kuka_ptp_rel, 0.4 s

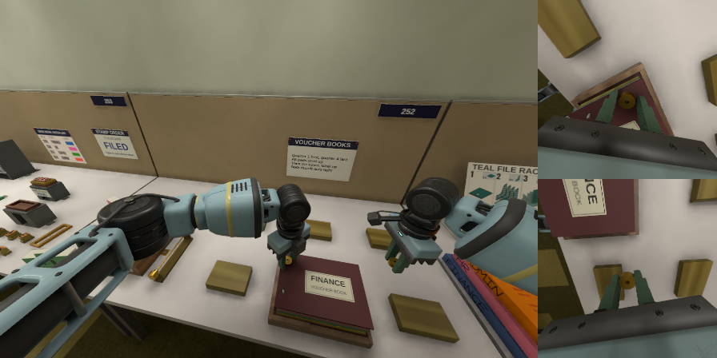R joints 100 40 -69 92 77 -100 -52, 549 -239 911, 0 0 -100, 98 17 0, 25. L joints 107 15 -88 84 81 -88 -62, 528 33 868, 0 -1 -100, 76 -65 1, 34. Torso joints 407. Base. Head 12 31. Camera 201 19 1336, 84 18 -52, 21 -98 0

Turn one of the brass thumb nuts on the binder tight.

R: GRIP(0.4)
L: PTP_REL {A1 -1.46, A2 -0.07, A3 2.10, A4 0.02, A5 -1.69, A6 -1.54, A7 45.68}
